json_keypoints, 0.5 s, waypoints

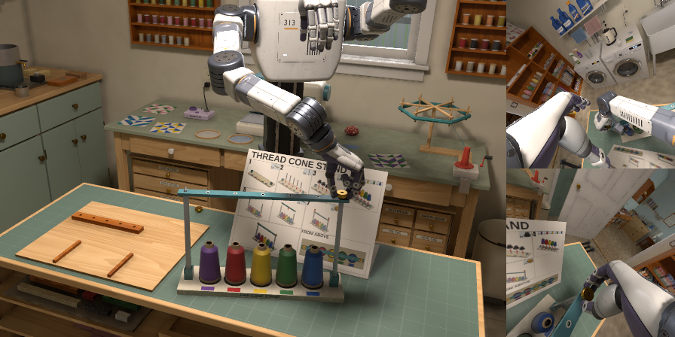R 668 -21 292, 0 0 -100, 1 100 0, 20, tips 14 28 126, 24 64 126, 6 63 127, -10 40 66, -21 39 59. L 557 -96 635, 0 0 -100, -100 0 0, 96, tips 15 12 123, 21 -106 124, 4 -106 125, -13 -107 122, -28 -104 102. Base. Camera 1734 -420 840, -90 15 -40, 16 99 2
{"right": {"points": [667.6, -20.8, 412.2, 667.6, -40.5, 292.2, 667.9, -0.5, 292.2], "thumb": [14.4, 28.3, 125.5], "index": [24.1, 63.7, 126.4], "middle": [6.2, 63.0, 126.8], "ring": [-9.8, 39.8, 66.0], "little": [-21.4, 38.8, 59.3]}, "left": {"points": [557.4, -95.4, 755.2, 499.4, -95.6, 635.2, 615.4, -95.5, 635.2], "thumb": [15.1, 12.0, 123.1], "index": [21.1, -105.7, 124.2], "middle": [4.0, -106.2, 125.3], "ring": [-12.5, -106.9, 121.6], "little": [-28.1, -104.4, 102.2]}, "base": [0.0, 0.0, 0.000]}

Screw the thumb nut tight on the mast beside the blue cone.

{"right": {"points": [667.7, -21.3, 411.3, 665.5, -32.6, 291.3, 670.3, -9.7, 291.4], "thumb": [16.5, 46.3, 118.3], "index": [22.2, 54.1, 122.2], "middle": [5.4, 54.5, 121.9], "ring": [-9.8, 40.2, 60.7], "little": [-20.4, 40.2, 55.7]}, "left": {"points": [557.8, -95.8, 754.7, 499.7, -96.0, 634.8, 615.7, -95.9, 634.7]}, "base": [-0.4, -0.7, -0.001]}
